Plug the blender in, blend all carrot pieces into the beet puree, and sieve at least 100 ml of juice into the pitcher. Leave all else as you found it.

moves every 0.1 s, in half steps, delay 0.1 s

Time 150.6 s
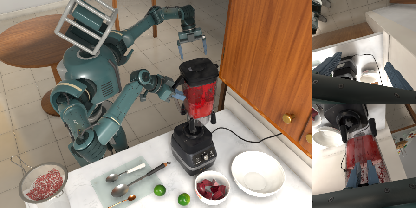C542 R525698483574563523470500595016e443685408 L544709568520595475598480503107e497686641

R544488581502506491500
R547498577502508491500
R550502574502508491500
R556508570504510491500
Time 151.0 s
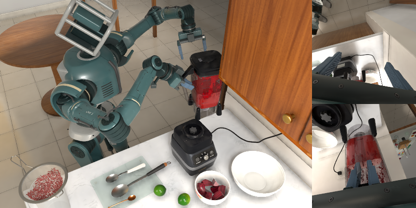C542 R536699501574565519476500597016e462680423 L544709568520595475598480503107e497687641

R557512568504510491500
R557516566501510489500
R554520562501510489500
R549526553501510489500
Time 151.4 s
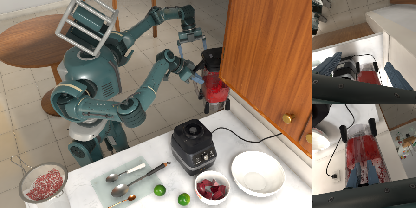C542 R549705517575565513483499599016e475680440 L544709568520595475598480503107e497687641

R540536541501508489500
R531546531501506489500
R522558519502504491500
R513566509
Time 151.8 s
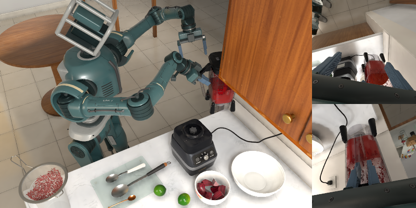C542 R558717526576565510489498599016e482684453 L544709569520595475598480503107e497687641

R507574502 L502498493500500500497
R504576501 L510498483502498501500
R504576501 L524500465507496502500
R506576500500500492500 L539502444511496501500
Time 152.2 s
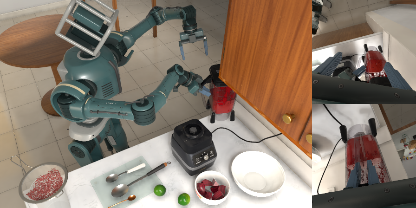C542 R560735528576565509489498599016e484694455 L546709566519595477598481504104e499686639

R504564499 L550502429513494503500
R499540498500500492500 L552502422514494505500
R498518501500500492500 L552502422514494505500e548472399
R496512501500500492500 L554500422513492503500e540470390
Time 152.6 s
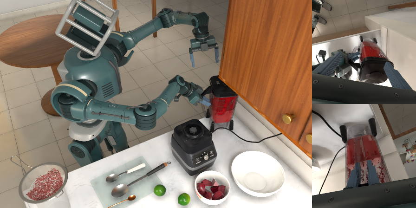C542 R562750528575566509489498599016e485702457 L558710550516598487599484506104e511681622

R498506499 L554500424513494501500
L553500424513494503500
L543500437511494501500
L530500457508496500500
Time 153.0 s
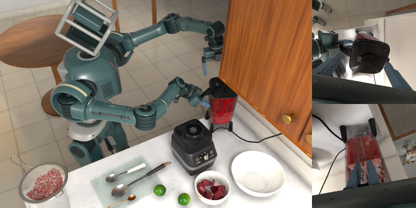C542 R561752528574566509489499599016e485704458 L569710534514599498599486510104e518676596

L517500479
hold
L499498498500500500500
hold
